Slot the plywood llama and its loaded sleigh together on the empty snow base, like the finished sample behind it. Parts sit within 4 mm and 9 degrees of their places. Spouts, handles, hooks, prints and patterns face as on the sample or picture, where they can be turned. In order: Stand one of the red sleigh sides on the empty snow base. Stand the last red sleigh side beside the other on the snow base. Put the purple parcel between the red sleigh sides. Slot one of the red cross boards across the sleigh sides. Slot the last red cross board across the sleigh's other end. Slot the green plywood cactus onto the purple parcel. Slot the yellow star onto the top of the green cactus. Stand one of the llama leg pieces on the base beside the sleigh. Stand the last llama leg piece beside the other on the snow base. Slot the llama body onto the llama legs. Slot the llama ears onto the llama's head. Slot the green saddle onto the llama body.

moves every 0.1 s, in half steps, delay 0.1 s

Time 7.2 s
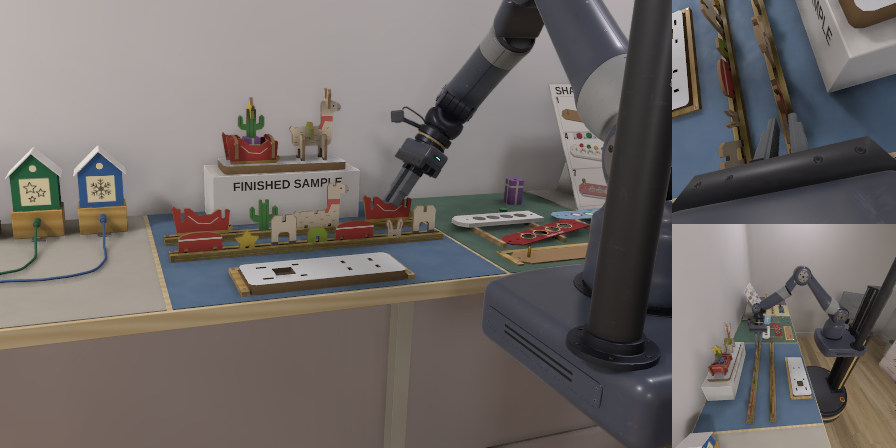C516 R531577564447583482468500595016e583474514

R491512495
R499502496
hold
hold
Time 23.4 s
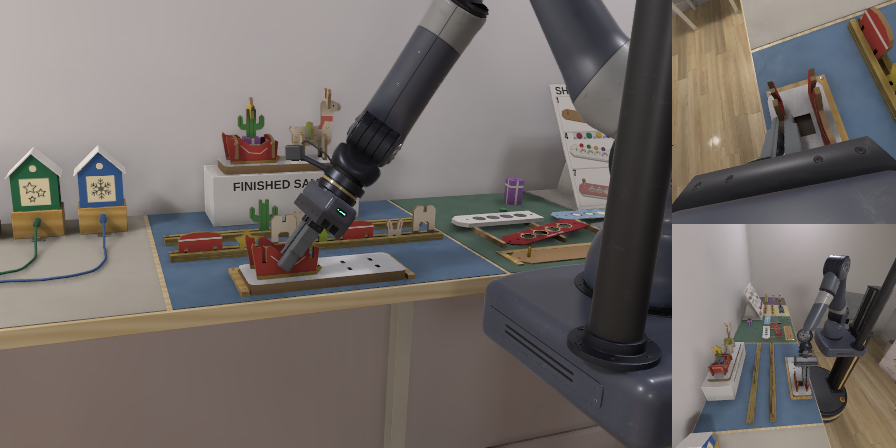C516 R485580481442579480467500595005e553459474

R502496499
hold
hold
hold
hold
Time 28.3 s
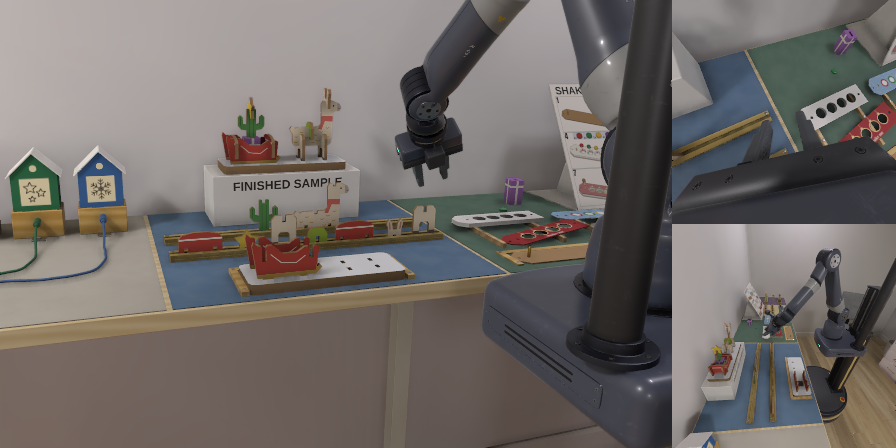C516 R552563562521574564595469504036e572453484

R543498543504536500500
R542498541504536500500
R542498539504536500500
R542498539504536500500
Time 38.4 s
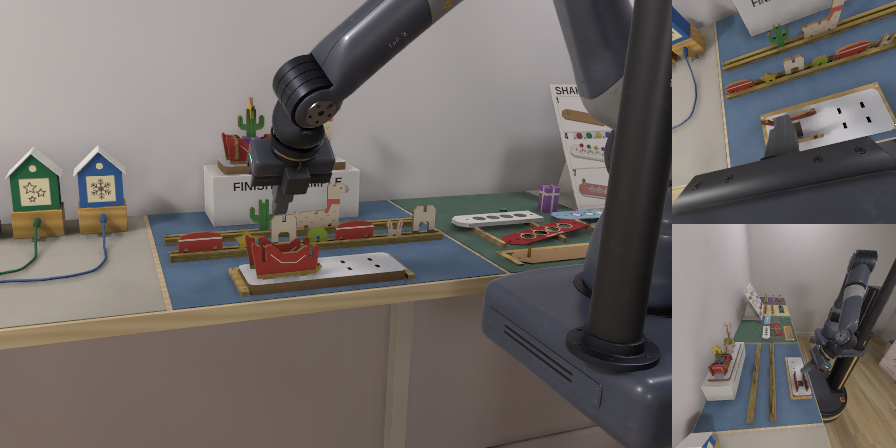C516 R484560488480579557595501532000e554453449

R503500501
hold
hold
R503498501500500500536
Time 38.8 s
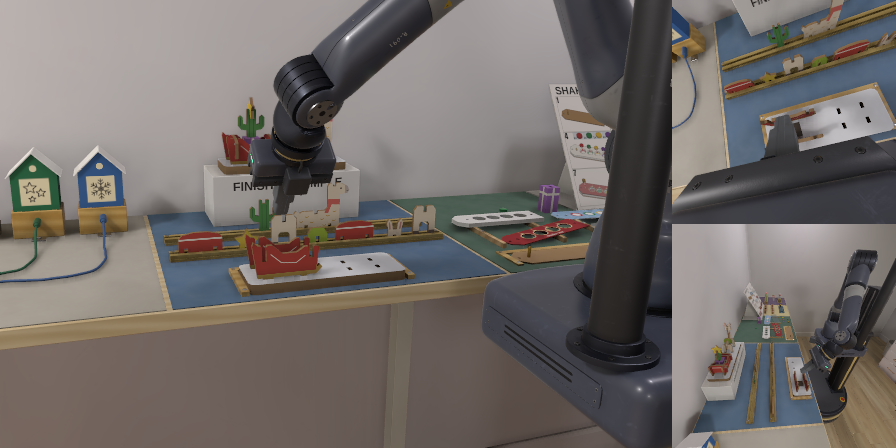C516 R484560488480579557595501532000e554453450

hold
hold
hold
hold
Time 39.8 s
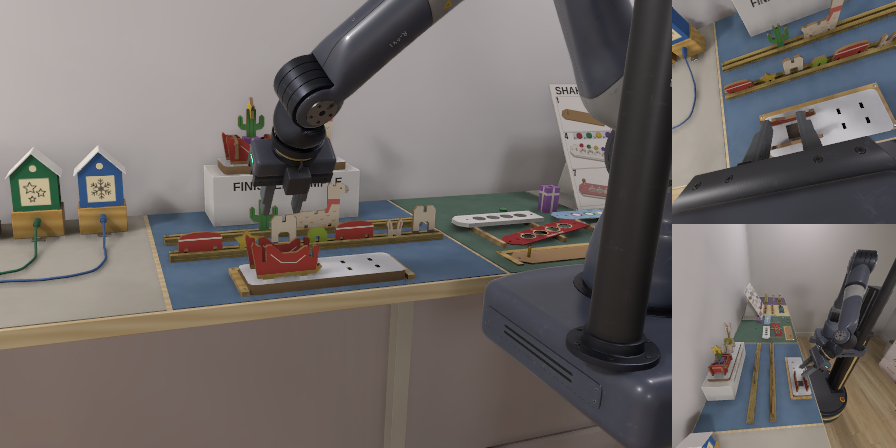C516 R484560488480579557595501532036e554453450

R541486533499512498500
R561494551500518496500
R575500565500522494500
R584502570499524492500
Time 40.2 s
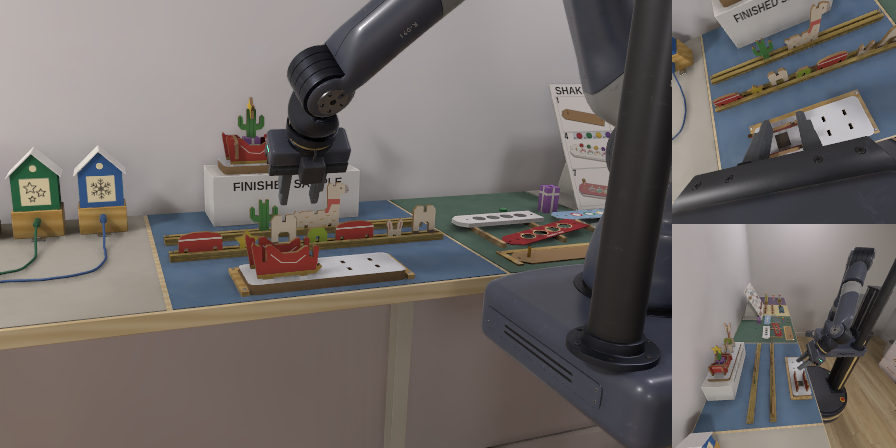C516 R493558495486580559597499524036e559450452

R587502571499528492500
R588502570499530492500
R588502570499530492500
R588502570499530492500
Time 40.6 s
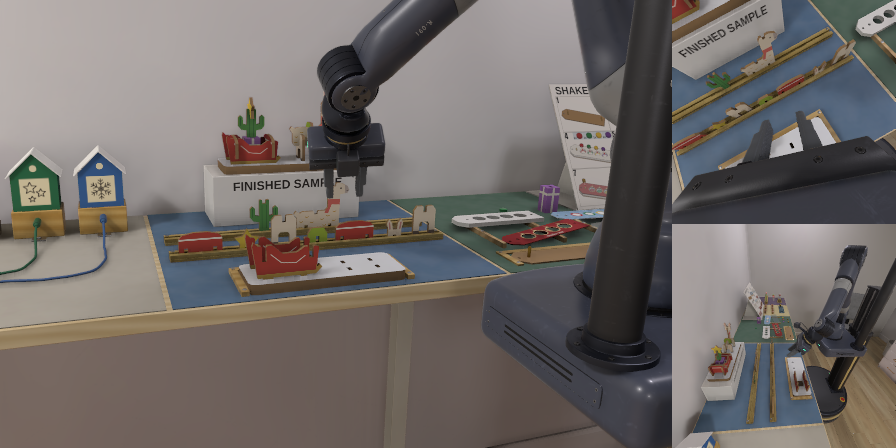C516 R511559511503581559600493504036e563449459

R587502571499532492500
R586504569498534494500
R588504568499534496500
R588502568500534496500
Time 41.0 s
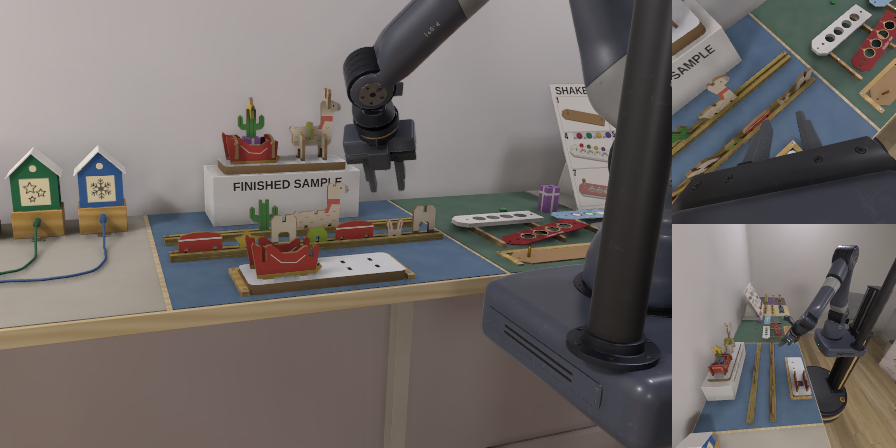C516 R529560527521581555597488480036e566449467

R587502566500536496500
R584502565499536496500
R585502567499534498500
R585502567499534498500
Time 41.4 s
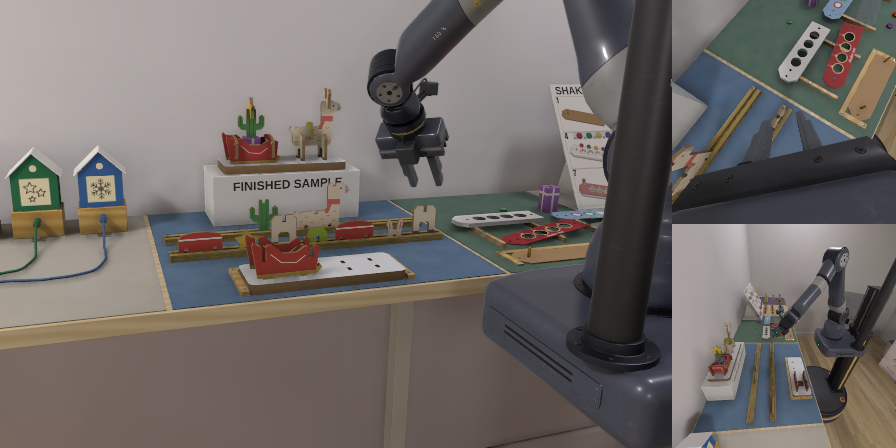C516 R548560542537581546588485455036e569451477

R584502565502534499500
R582504566502534499500
R582502566503532501500
R582502566503530501500
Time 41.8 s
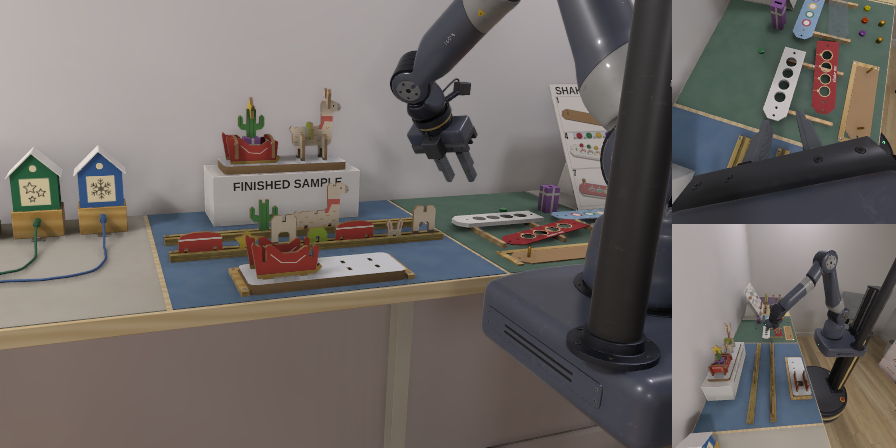C516 R566561557548581534573485434036e573455488

R582502564504530500500
R581502567505530502500
R581502567505528502500
R582502566507528501500
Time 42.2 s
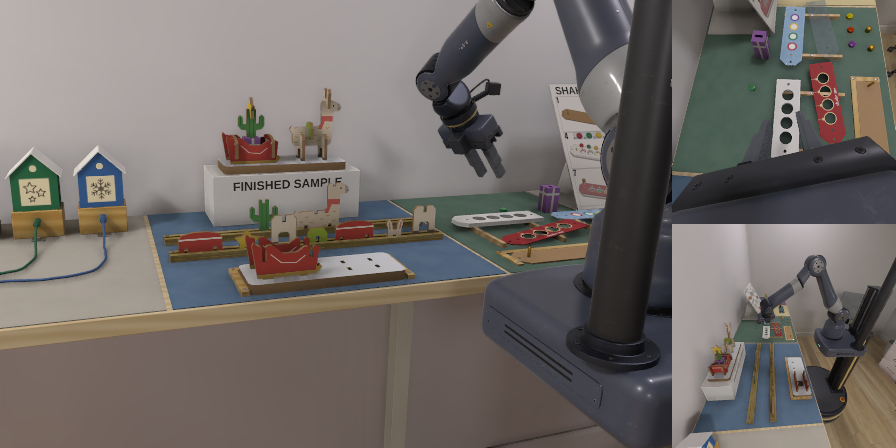C516 R584562573554581524556487418036e579461499

R581504567510526503500
R578504566510524503500
R574504561508520503500
R565504554508518503500
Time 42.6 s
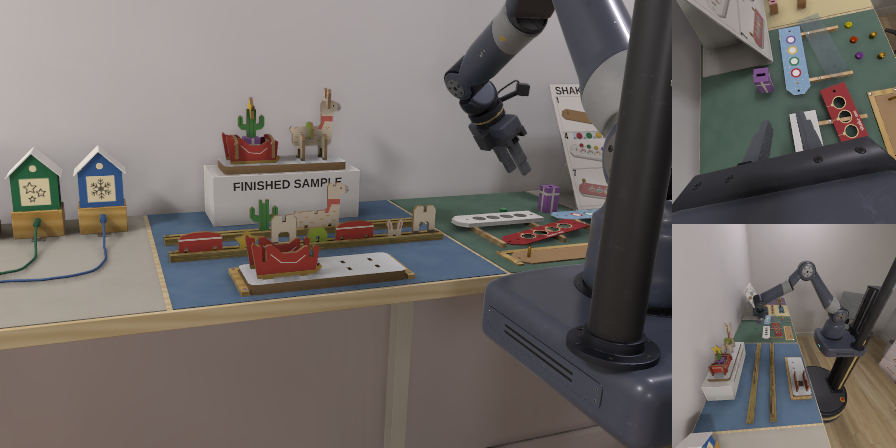C516 R602563588556581517538493408036e587468510

R555504545509514501500
R544506534507510501500
R530508522504508500500
R520508513
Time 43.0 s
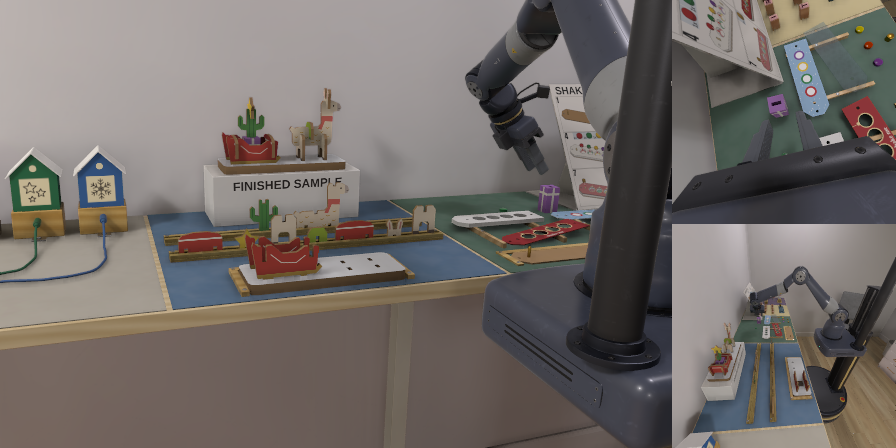C516 R614564599556581515528498404036e593475517

R509506507502502499500
R505500502
hold
hold
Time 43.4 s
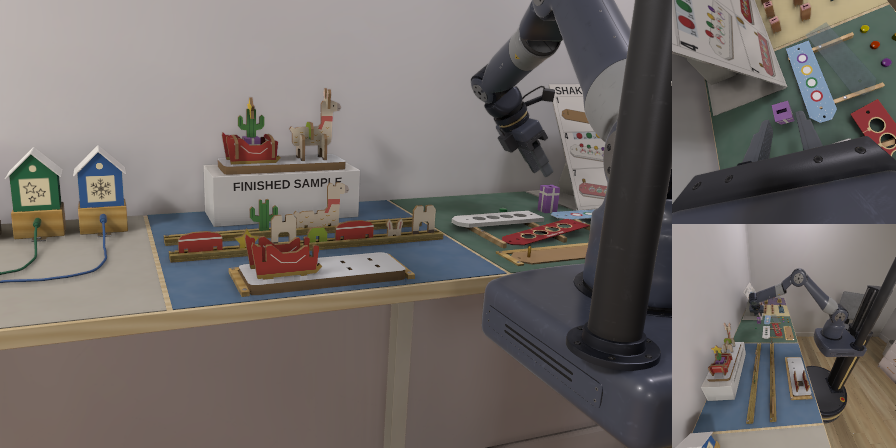C516 R616566601557581514525499403036e594478519

hold
hold
hold
R499498496
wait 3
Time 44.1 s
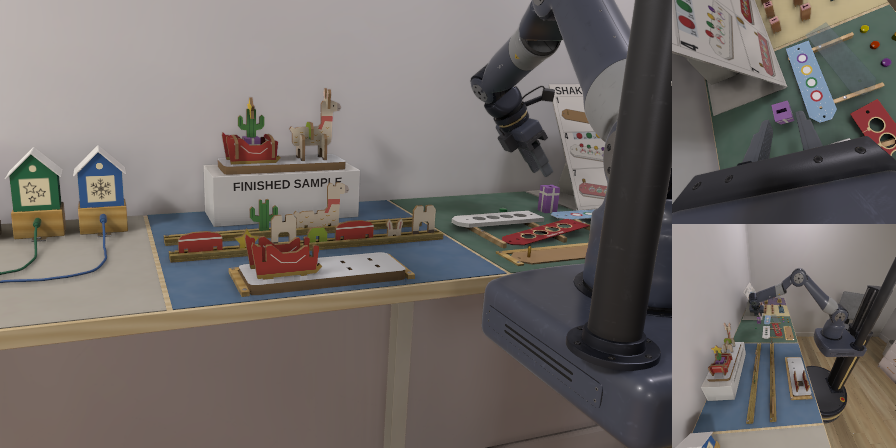C516 R616566601557581514525499403036e594478519

R508518503501500502506
R516534507503500501500
R523538508503500501500
R522534506
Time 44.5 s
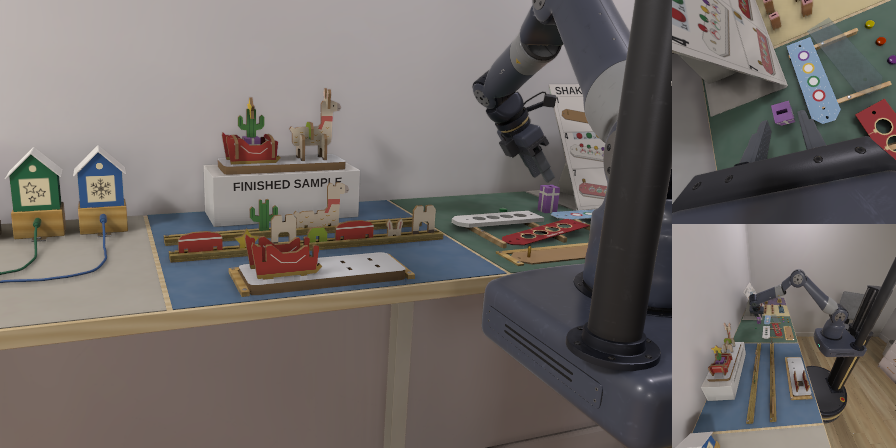C516 R618570602556581515525500403042e594480521

R520530503
R516520502
R509510501
hold
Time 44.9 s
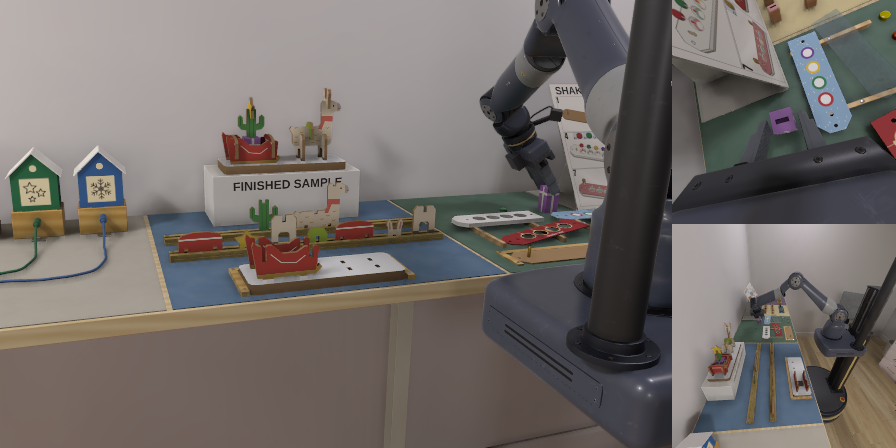C516 R622577603556581515525501403042e597484523

hold
R504500500
R507504501
hold
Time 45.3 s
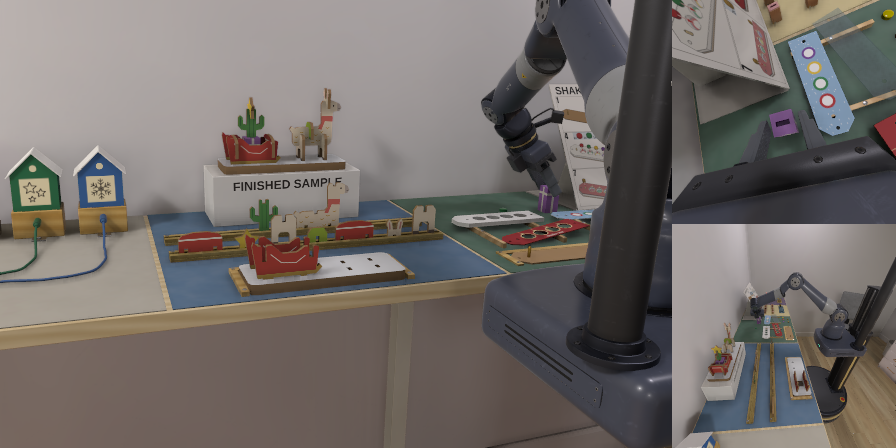C516 R623577604556581515525501403042e597484523

R504500499
hold
hold
R499498498500500500460
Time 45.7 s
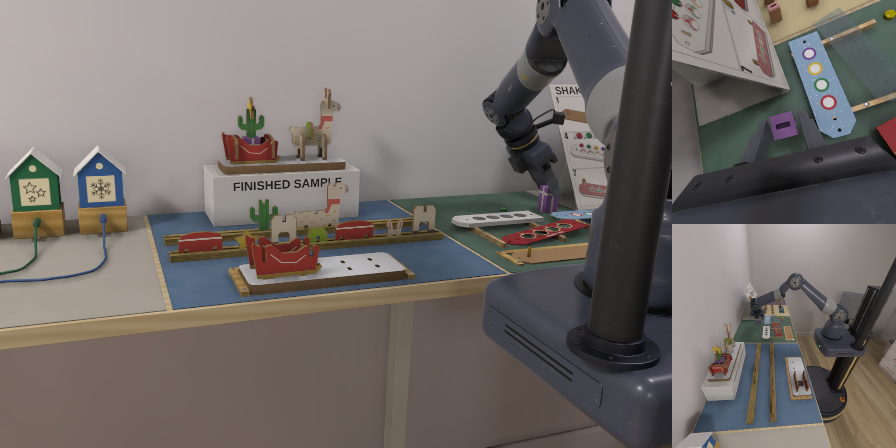C516 R623578604556581515525501403042e597485524

R499498498500500500460
R499498498500500500463
hold
hold
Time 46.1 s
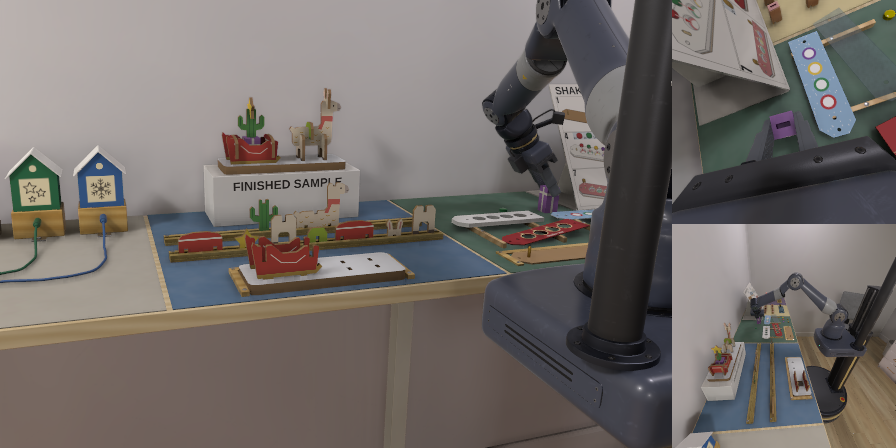C516 R623578604556581515525501403029e597485524

hold
R499472498
R496446495
R483434483503496501500
R466440468502490499500
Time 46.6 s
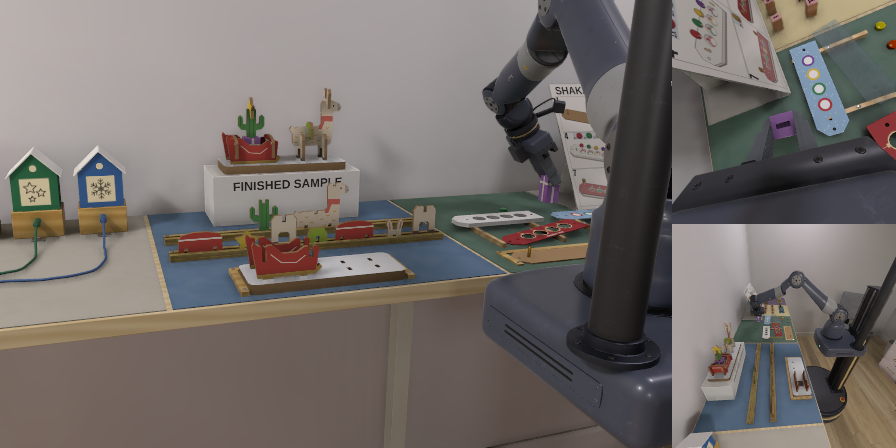C516 R622570603556581516526501403029e597481522

R445448453499486498500
R429462440495482498500
R421478432491480499500
R417488428491478499500
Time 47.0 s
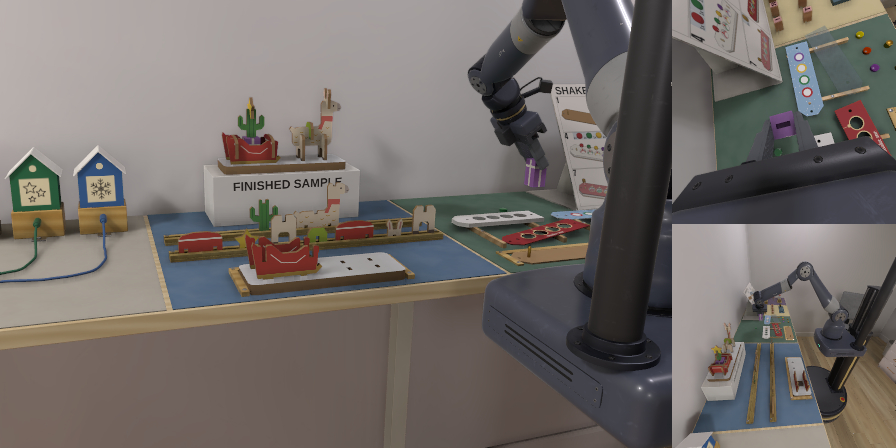C516 R609560592555581522538499407029e592468511

R420492429490476497500
R420492429492474497500
R418492429493474499500
R416492430496474500500
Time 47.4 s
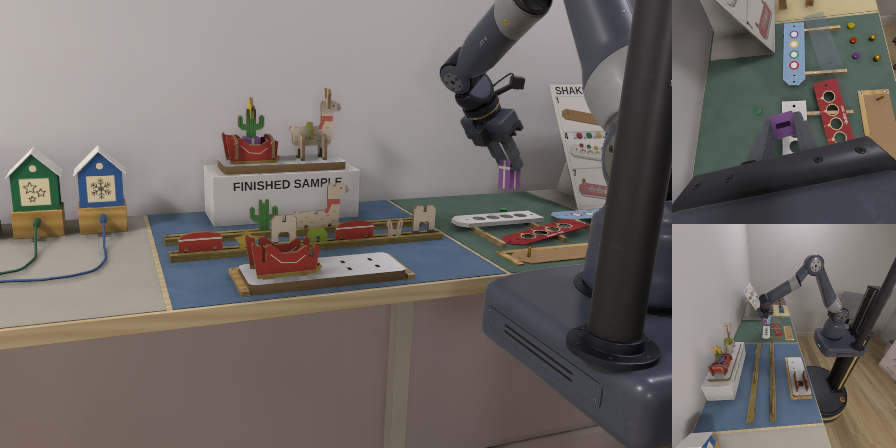C516 R591559576552581527555493416029e585460500

R416492430496472500500
R418492429496470500500
R417492432497468499500
R417494432498468501500
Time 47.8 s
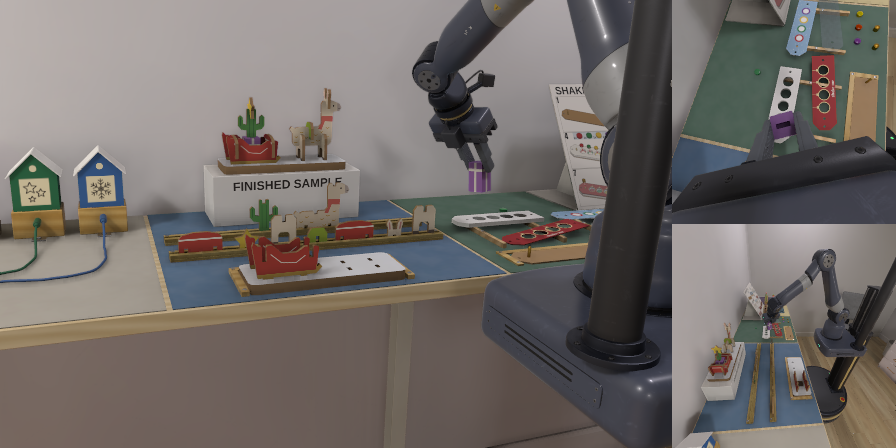C516 R572557560546581536572490431029e579453488

R414494431498468501500
R417492432498466501500
R414492431501466502500
R414494431501466504500
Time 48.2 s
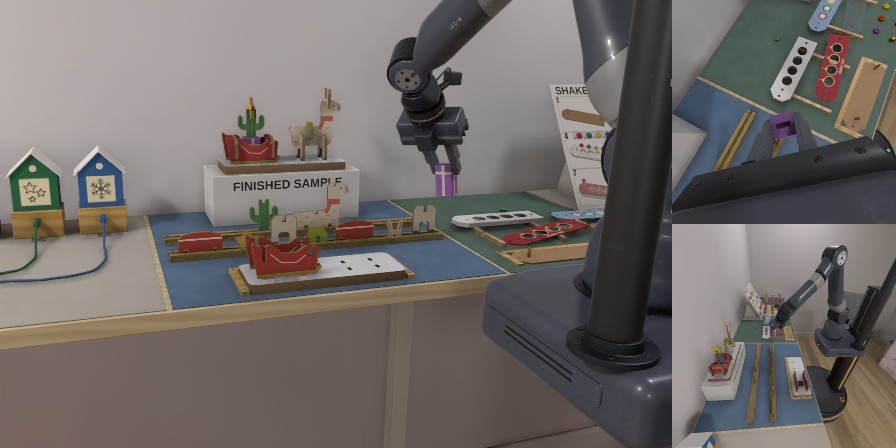C516 R553556545535582546587490451029e575449477

R414494431500466504500
R415492433500466504500
R413492434502466506500
R414494431502466506500
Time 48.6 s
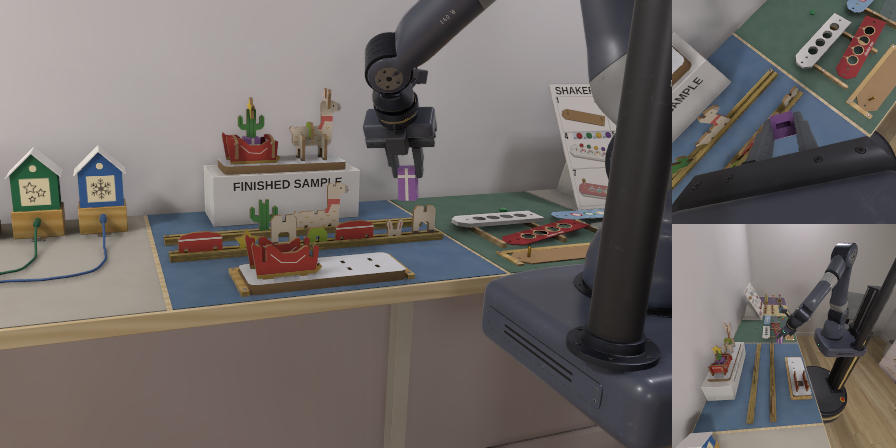C516 R534554529520582554597492475029e572447467

R413492429500466506500
R412492430500468506500
R412492432501470508500
R414494431501470508500
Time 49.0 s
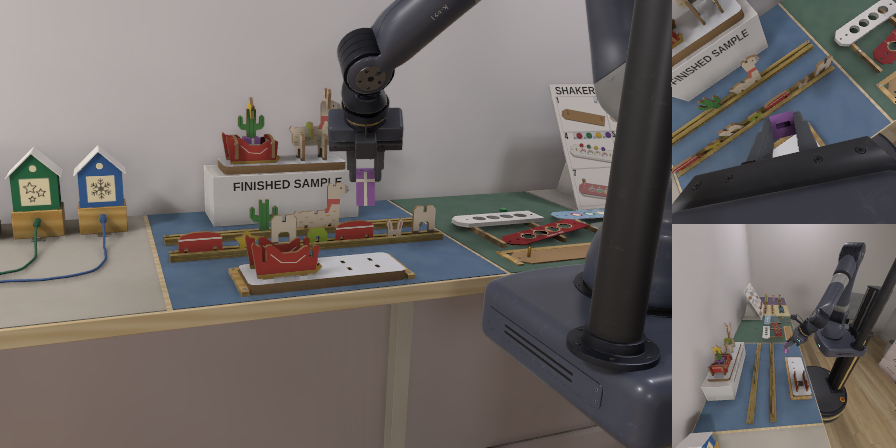C516 R514553513503581558600497500029e569446459

R414494431501470508500
R414496431501472508500
R420502435501476508500
R431510441500480504500
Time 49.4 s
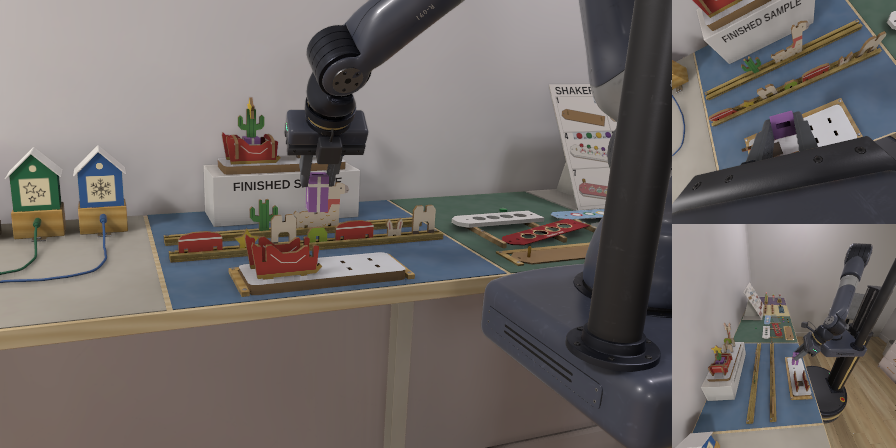C516 R495552498485580558598502522029e565447453

R447520454498484501500
R463530467499490498500
R482528481499494498500
R493520494499496498500
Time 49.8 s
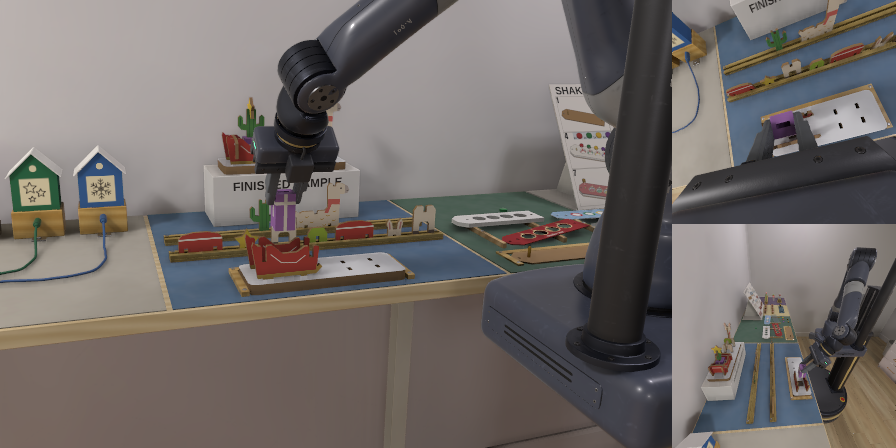C516 R484558488480580556595502531029e557451450

R500512500499498498500
R502506499499500498500
R502504499
hold
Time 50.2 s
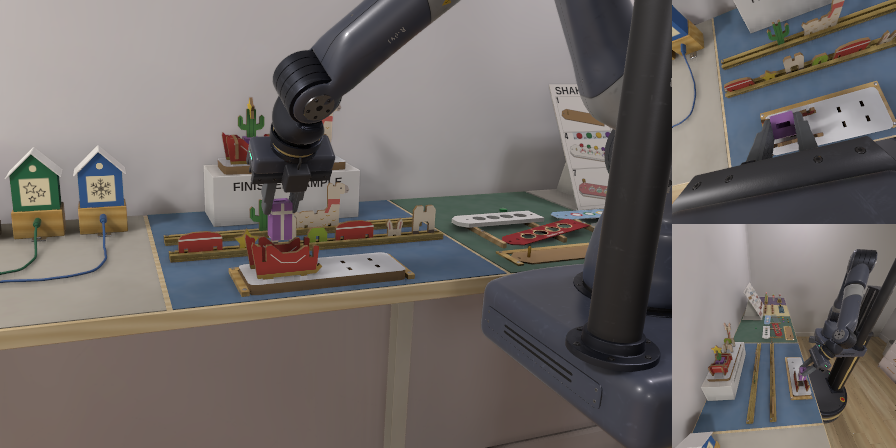C516 R484560488480581555595501533029e555452450

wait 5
R504498500
hold
hold
R503500501
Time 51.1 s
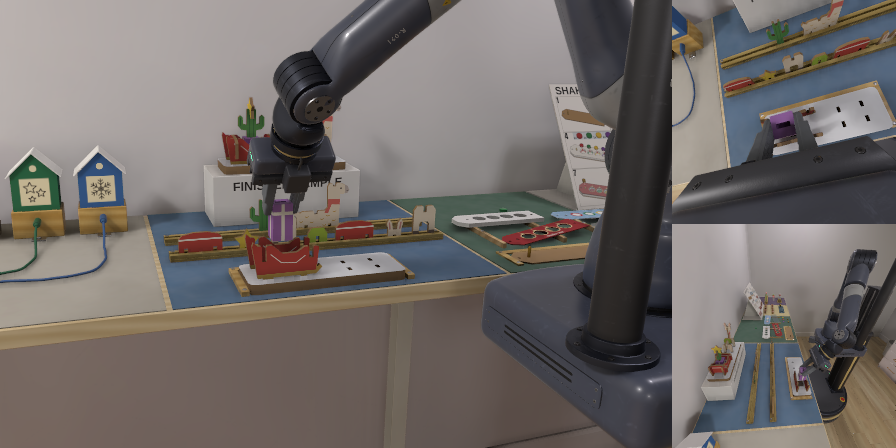C516 R484560488480581555595501532029e555452450

hold
R503502501
R506516500
R509534501
R507544501
R504544500498500501500
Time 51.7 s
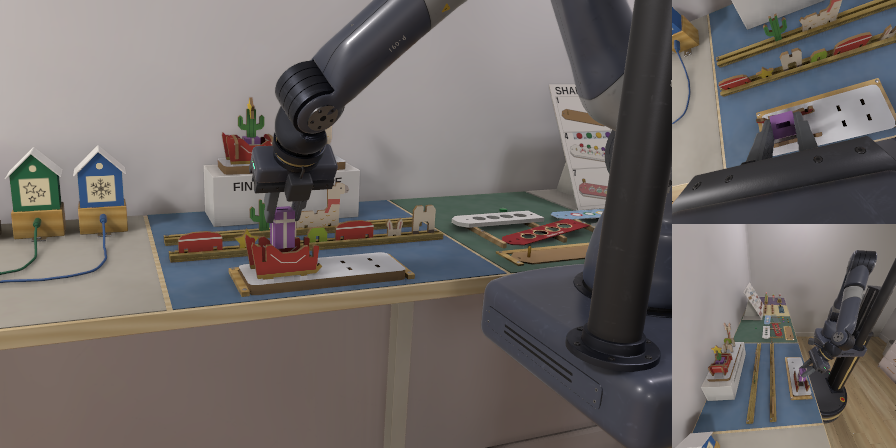C516 R485564488480581555595501532029e552454450

R502532499
R502520499
R502510499
R503506501
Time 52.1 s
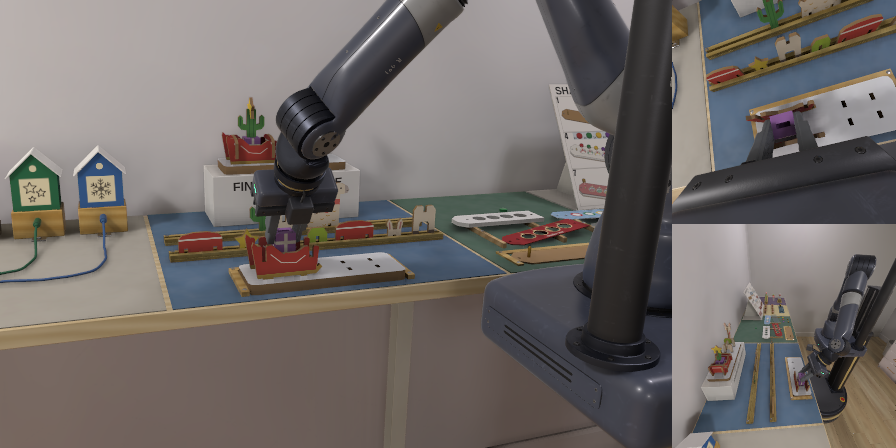C516 R485572488480581555595501532029e548457451

hold
hold
R502498499
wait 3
R503500501
R503504501
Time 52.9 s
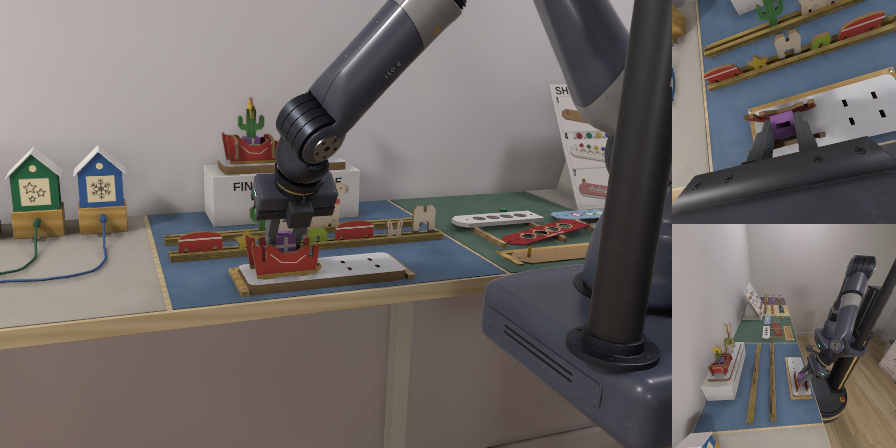C516 R485573488480581555595501532029e547458451

R502506499
R502506499
R502508499
R502510499
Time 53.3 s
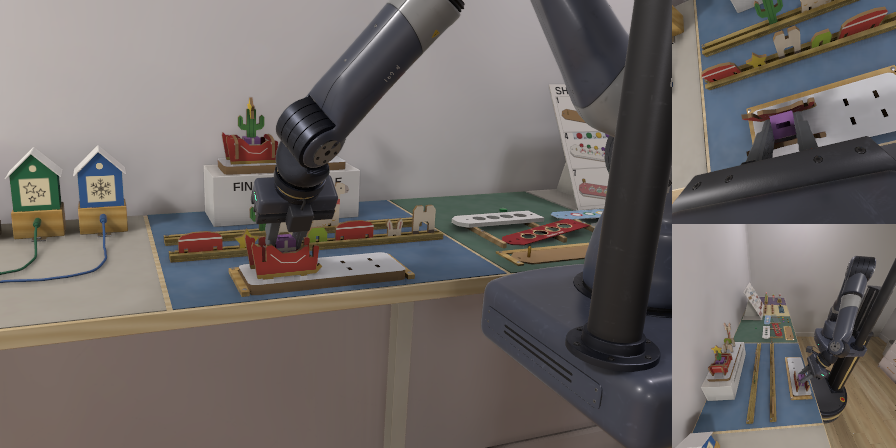C516 R485575488480581555595501532029e546458451

R501512502
R501512502
R501516502500500500500
R501520504
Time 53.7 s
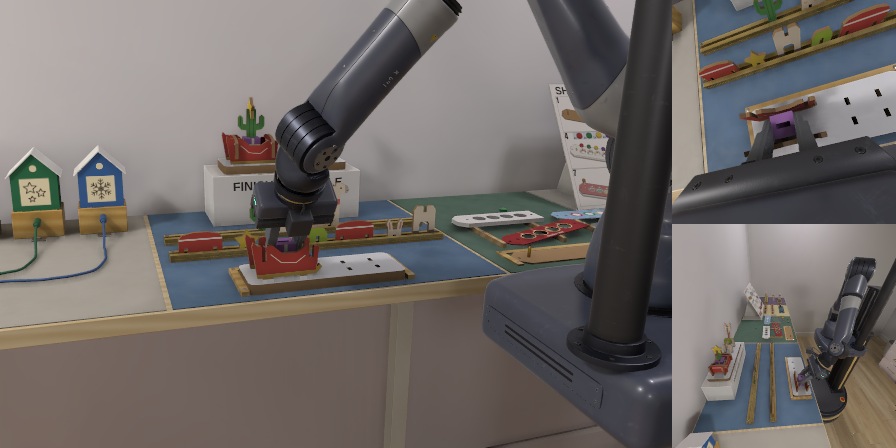C516 R485576488480581555595501532029e545459451

hold
hold
R501512502
R503504501
R503502501
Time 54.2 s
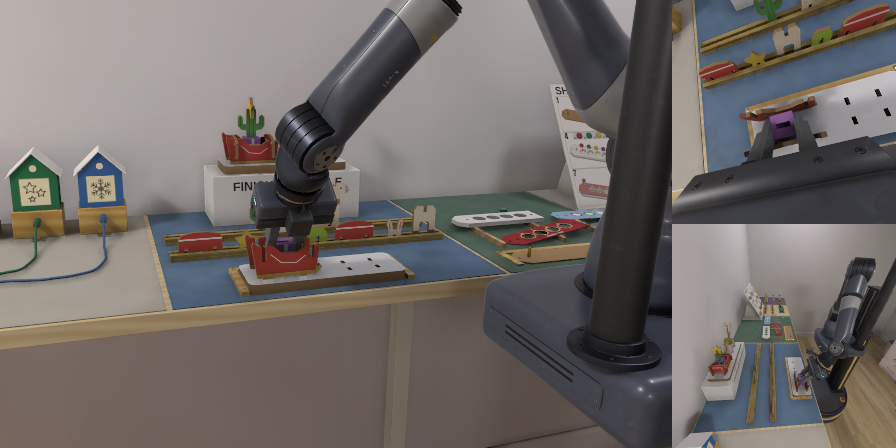C516 R485576488480581555595501532029e545459451

hold
hold
R503498501
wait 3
R502500499500500500510
hold
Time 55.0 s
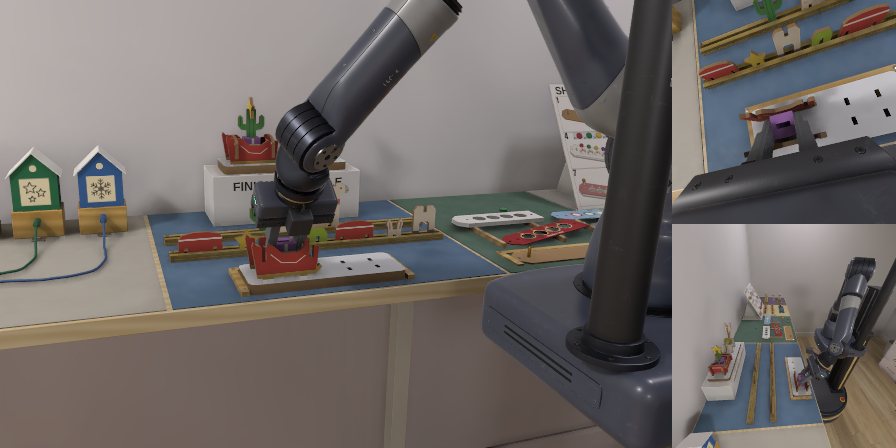C516 R485576488480581555595501532029e545459451

hold
hold
R502490499
R502472499
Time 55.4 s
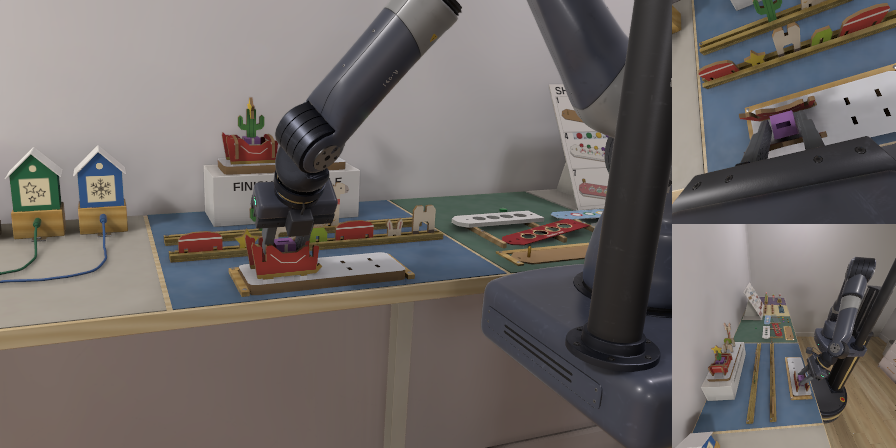C516 R485576488481581555595501532039e545459451

R504460505501496502500
R510460520503486503500
R517470532503476503500
R524482538503470503500
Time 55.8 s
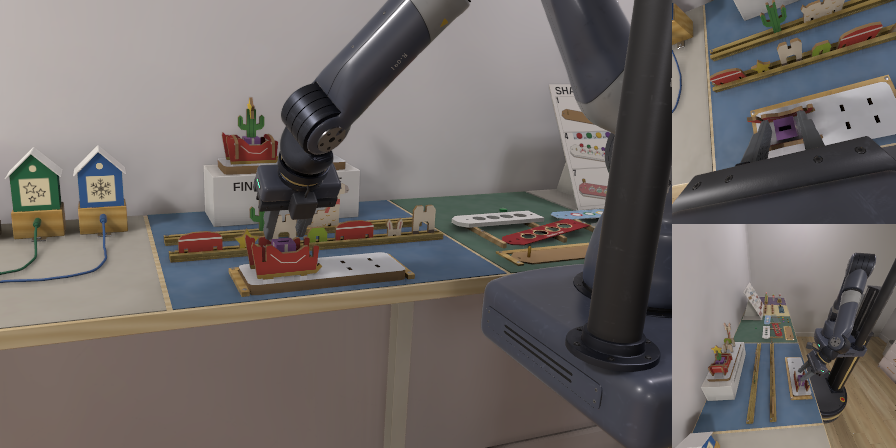C516 R486569490477580555593501537039e551455452

R527490541503466501500
R527496541502464499500
R526498539502464499500
R525498535502466499500
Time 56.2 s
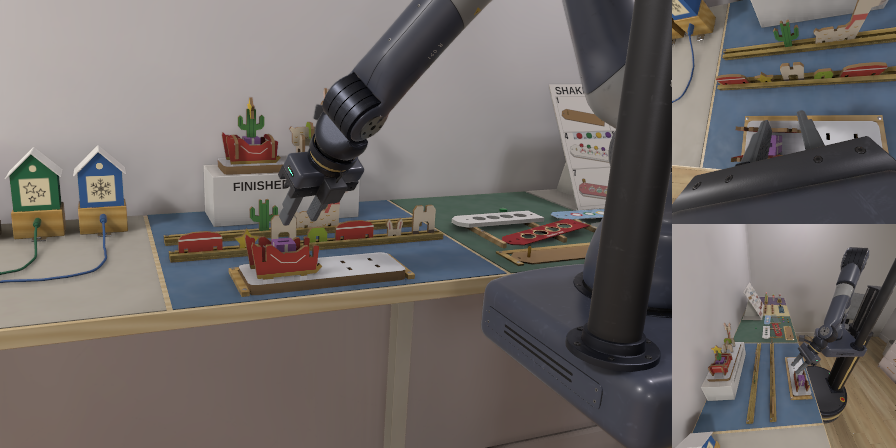C516 R491566499463579549581501559039e559451457

R524498533500466500500
R524500533500466500500
R527500535500464500500
R526500533499466498500
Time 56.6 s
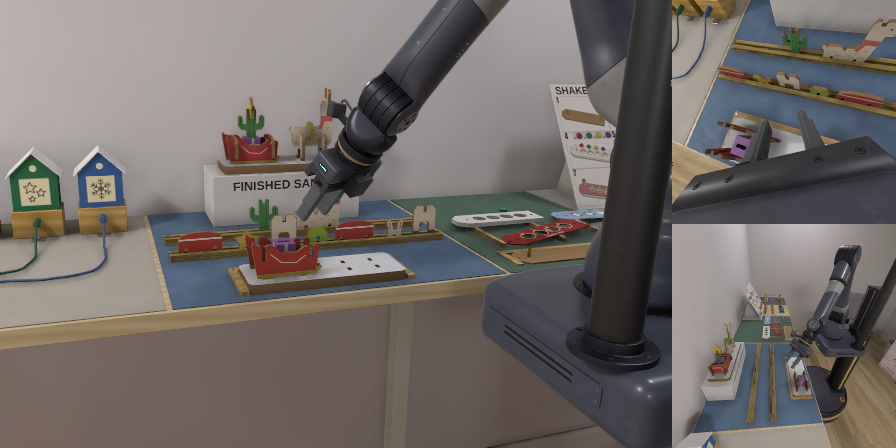C516 R496566507452579538562500578039e565449464

R526500533499466498500
R524500533499464498500
R525500531499466498500
R525500531499466498500
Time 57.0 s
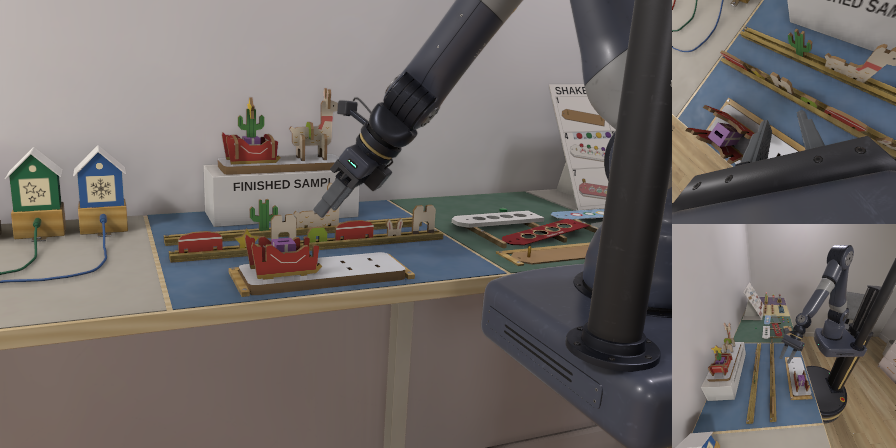C516 R501566514445580523539500592039e570449472

R525500531499466498500
R528500532500466496500
R528500532500466496500
R527500530500466496500
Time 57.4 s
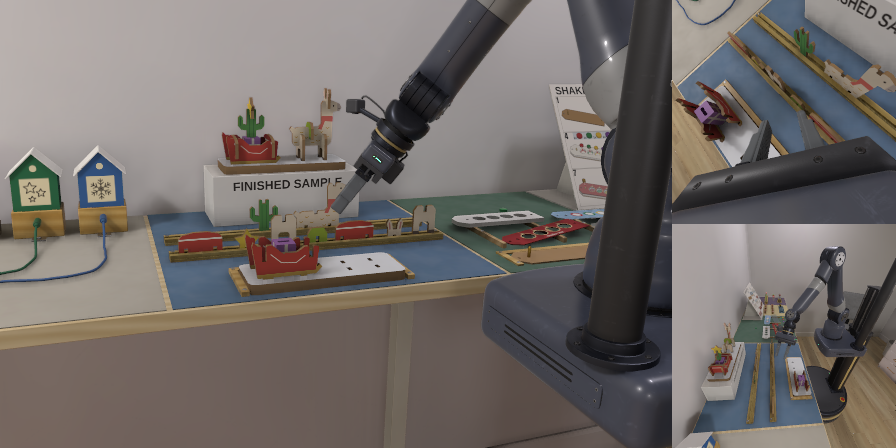C516 R506567521442581509513499599039e573451479

R528502532500466494500
R529502534501466493500
R531504535501466491500
R531506535501470491500
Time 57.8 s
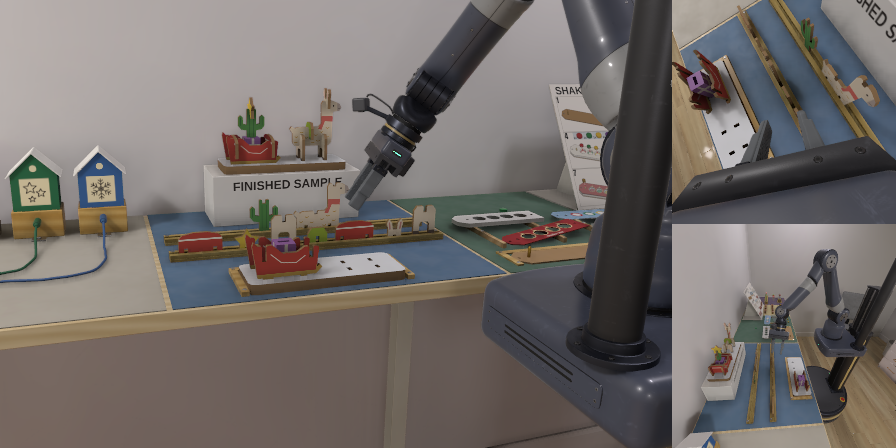C516 R512567528446584494487498599039e575454487

R528508532501476491500
R520508522500484494500
R510506513
R505504507500498500500
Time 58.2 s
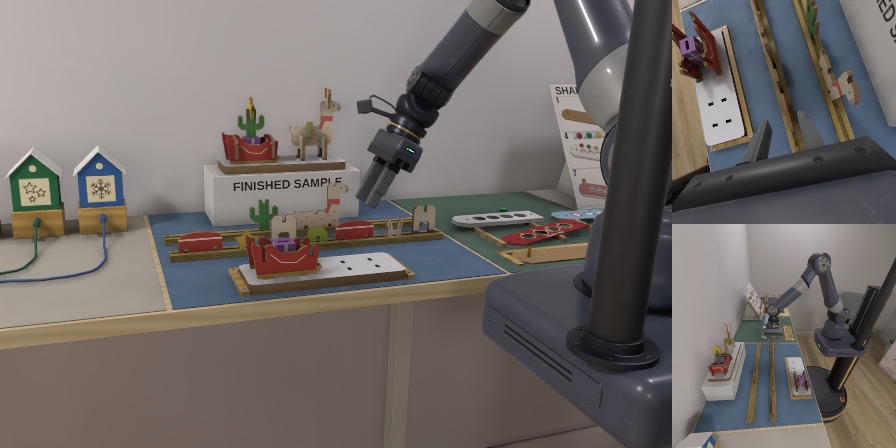C516 R518569535453587485468500595039e575458494

R503502503
hold
hold
hold
